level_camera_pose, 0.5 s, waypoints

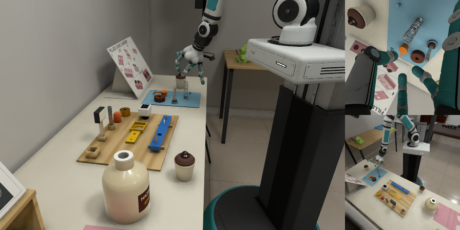R 64 354 1268, -38 85 37, -70 0 -71, 37, tips 0 -27 147, 108 -35 133, 16 22 147, -16 21 147, -110 -35 132. Base. Camera 519, 1 43 90, 100 -1 0
R516588567462585537430500429037t500500500i500500500m500500500r500500500l500500500 B500500500

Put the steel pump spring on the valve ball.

R520597572465585539426500433038i503499497l496499496
